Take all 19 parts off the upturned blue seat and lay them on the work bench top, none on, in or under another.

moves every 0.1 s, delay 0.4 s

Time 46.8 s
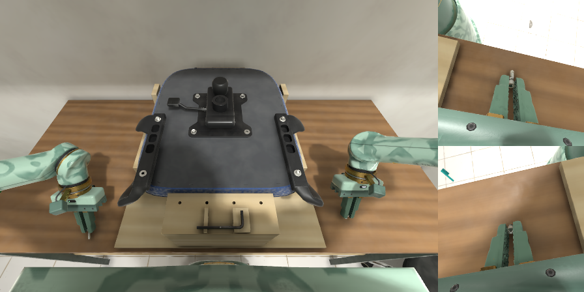C554 R593643288500582443400499499008e624548275 L404643278499582443400499500009e368557261 E500554

hold
hold
R500501500501500500510 L500500499500499500510
R500499500501499500508 L500499499500500499508
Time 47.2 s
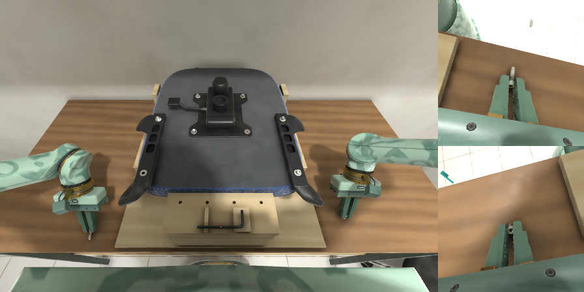C554 R594645288500582443400500500008e623549276 L404644278499582443400499500009e368558262 E500554

R499493500 L500494500
R500483501501498502500 L500487501501501500500
R501468503503494504500 L499478501503504498500
R501454504505490507500 L499468501504508495500
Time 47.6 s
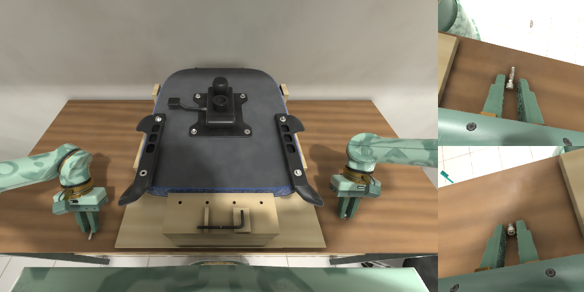C554 R594645288500582443400500500018e623549276 L404644278500582443400500500018e368558262 E500554

R502445506506485510500 L498459502506513491500
R502442509508481511500 L498454503507518489500
R497442512508479511500 L499452503508521489500
R491444515508479510500 L500451504509522489500
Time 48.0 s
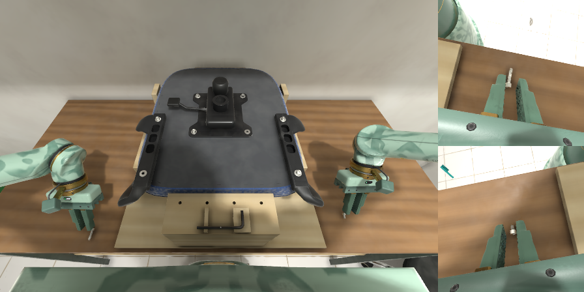C554 R594634289500584446400496493016e625545272 L404637278499584446400502505017e367555260 E500554

R481448520508480509500 L505453506509522490500
R472452524507481508503 L511455507508522491500
R467455527507481507500e488479525 L519457509507521492500
R463461527507481507500 L525460510507520492503
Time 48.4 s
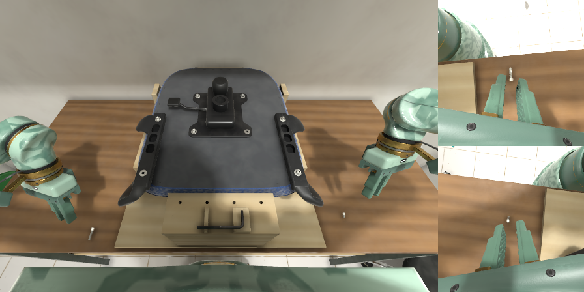C554 R593609294500590457408483465016e631536261 L403617280499590456407515533017e362545251 E500554

R456472526507480506500 L529462511507521493500
R451484523507481505500 L532466511507521494500
R445493523508481505500 L536473513508521495500
R442498522508481505500 L541482513508521495500
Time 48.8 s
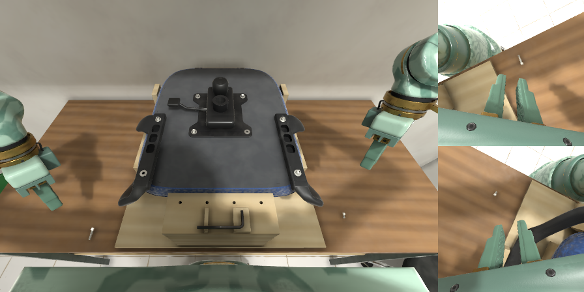C554 R581589305500595468425479438019e629529266 L410597284499595469425520564017e361540247 E500554

R441500521508481505500 L545491514507521496500
R441501522508480504503 L547498514507521496500
R443502521508481503500 L545503513507519497503
R446504520508482503500 L541506512507518498500e526501538
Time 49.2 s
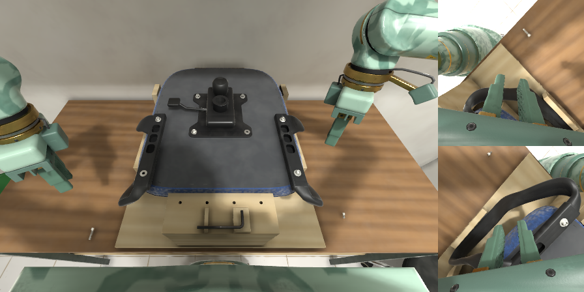C554 R559583315501598479448483416019e619524281 L424584289499598481451516586020e364538258 E500554

R455511517507483502500 L535510510506516498500
R464518514506485502500 L528513507505513498500
R474521512505489501500 L520514504504509499500
R482522509504491501500 L513513502503506499500
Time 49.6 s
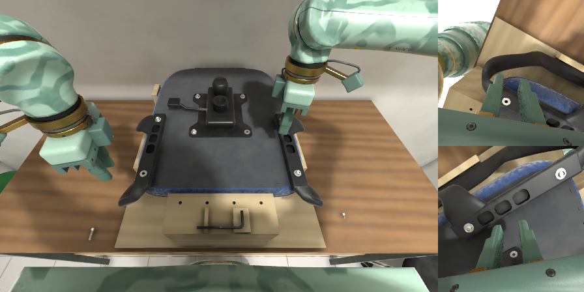C554 R533584324501599490476490403022e601524297 L444584295499600492480508598023e374539278 E500554

R490519505503494501500 L507511501
R496515502 L503509500500501500500
R498510500 L501506500
R499506500501500500500 L500503500
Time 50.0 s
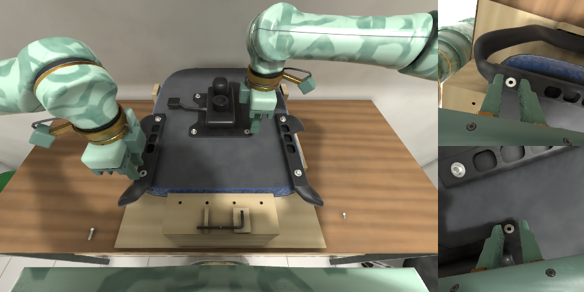C554 R519591330500600498496498400022e587530305 L454589298499600499498501600023e383540288 E500554

R500504500
hold
L500501499500500500500
hold
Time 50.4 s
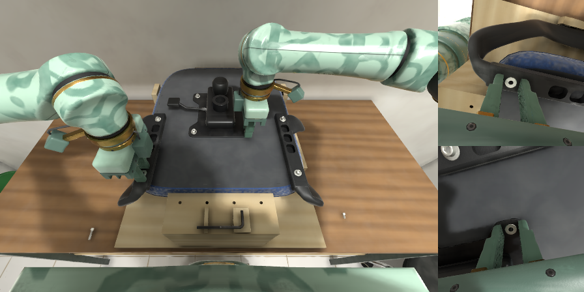C554 R517596331500600500500500400022e585535306 L456592298499600500500500600023e384543290 E500554

R500504500500500500478 L500501499500500500478
R500503500 L500502500
R500502500
hold
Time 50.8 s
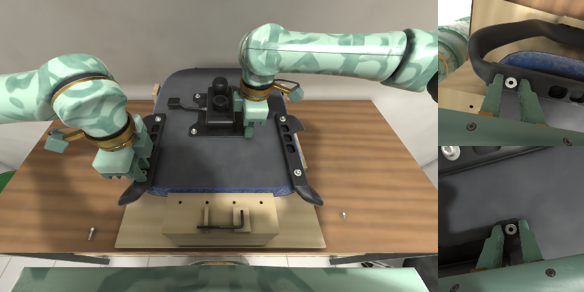C554 R517596331500600500500500400022e585535307 L456592298500600500500500600022e384543290 E500554

hold
hold
hold
R500498500 L499499500
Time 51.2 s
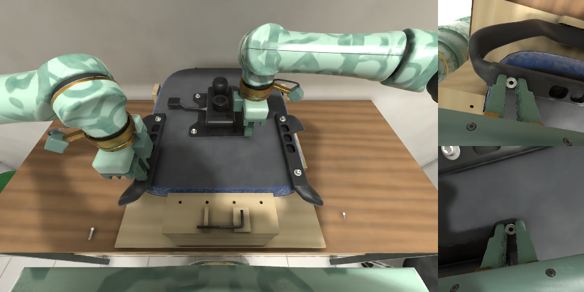C554 R517596331500600500500500400014e585535307 L456592298500600500500500600015e384543290 E500554

R501493499 L499496500
R506484498 L497490499
R513477495 L494485499500498500500
R526476490 L484483500500495500500
R539478486 L472485500500492500500
R549486484 L462489500500488500500
R556493483 L454494500500486500500
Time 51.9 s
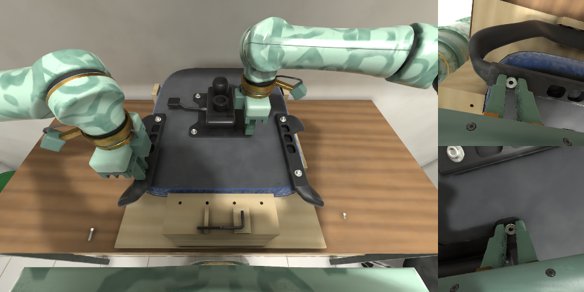C554 R518593331500600500500500400014e586532306 L455590298500600500500500600015e384541289 E500554

R559498482 L451498501500486501500
R560500482 L451502501500485501500
R561500482 L454510501500485501500
R560502482 L458520501500485501500
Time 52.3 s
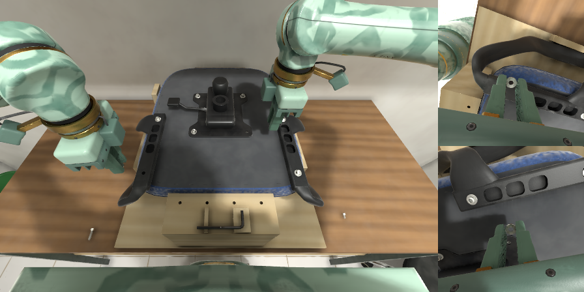C554 R533584326500600501500501400014e601527298 L444584298500600500487500599015e374538279 E500554

R556508482 L464530502500485501500
R552516481 L468537502500485501500
R545529480 L472541501500486500500
R539540478 L476543501500486500500
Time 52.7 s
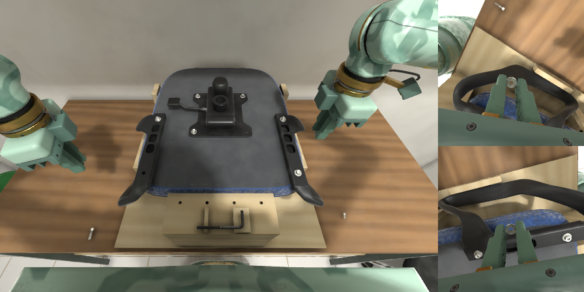C554 R559583318499600501500501400014e621530279 L422586299500600500466500594015e363537257 E500554

R533545479 L483545501501485501500
R528548481 L490547501501485501500
R520552485500500499500 L497549501501486500500
R511555488 L501550500501486500500
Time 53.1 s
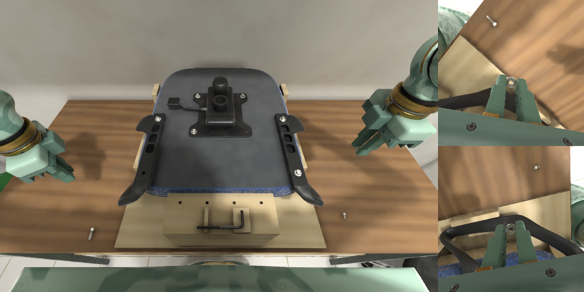C554 R582591311499600500500500400014e633535258 L408601299500600499445501584015e360539246 E500554

R503557492 L502549500500486500500
R499558494 L502546501500487500500
R498552495e495511518 L502537500501490500500
R498543496e494511517 L502526499501493500500
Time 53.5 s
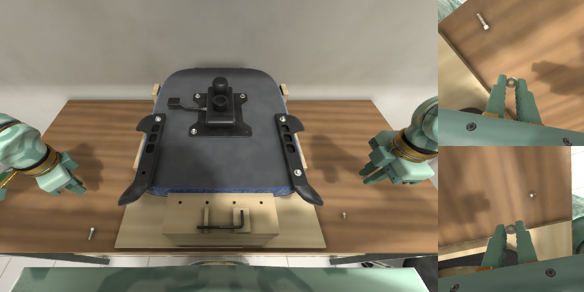C554 R593612303500600500500500400014e636540246 L403622300500600500428500569015e361543246 E500554

R498529498 L501517500
R499517498 L500509500500499500500
R499509499 L501505500
R500504500 L500502500
